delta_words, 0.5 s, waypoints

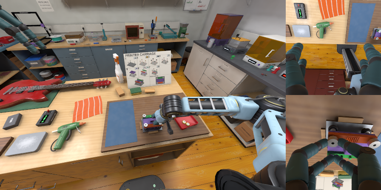R 96 495 287, -7 95 29, -97 0 -23, 15, tips 18 -16 131, 19 15 131, -19 6 127, -19 -6 127. L -372 98 282, 0 100 0, 98 0 17, 112, tips 19 66 131, 19 -66 131, -19 -66 131, -19 66 131. Base. Head -10 45. Camera 1449, 0 71 70, 100 0 0

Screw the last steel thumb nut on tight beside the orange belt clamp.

R left 9 up 4 near 7 ccw 43 open 16t500491500i500508500m500514502r500486502 L right 0 tipaway 0 B500500500
